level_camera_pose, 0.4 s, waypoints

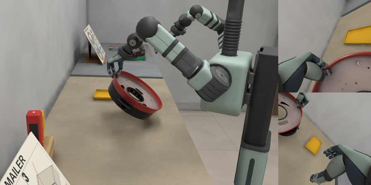R 151 334 1641, 0 100 0, -99 0 16, 70, tips 12 -2 104, 17 81 106, 3 81 105, -11 81 102. L -94 402 1378, 0 100 1, 93 1 -38, 0, tips 13 -30 104, 18 -41 105, 2 -42 104, -10 -38 101. Base. Camera 611, 2 33 94, 100 -5 0
R538584660500600500401500516070t500500500i500500500m500500500r500500500 L477600594500600501593501462000t500500500i500500500m500500500r500500500 B500500500

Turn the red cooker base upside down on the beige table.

R538583660499600500401499515070i500501500 L477600595501600501593499462000t504468481i498519490m502508495r501502499
